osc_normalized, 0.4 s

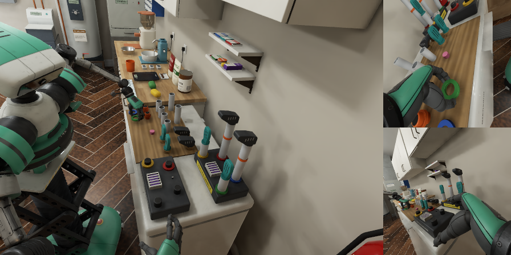R 515 -285 179, -35 82 -45, 71 55 45, 96, tips 15 -12 123, 21 106 124, 4 106 125, -13 107 122, -28 104 102. L 266 514 45, 0 1 -100, -87 49 1, 50, tips 15 -14 124, 24 -79 125, 6 -79 125, -10 -41 57, -21 -41 52. Base. Camera 551 -627 857, 6 80 -60, 99 2 12

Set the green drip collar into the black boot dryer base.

[0.000, 0.000, 0.000, 0.000, 0.000, 0.000, -1.00, 0.000, 0.000, 0.000, 0.000, 0.000, 0.000, 0.000, 0.000, 0.000, 0.000, 0.000, 0.000, 0.000, 0.000, 0.000, 0.429, -0.564, 0.186, -0.009, 0.004, -0.048, 0.30, 0.008, -0.086, -0.014, -0.003, 0.044, -0.005, -0.001, 0.039, -0.006, -0.004, -0.008, -0.003, 0.000, 0.000, 0.000, 0.000, 0.000, 0.000]
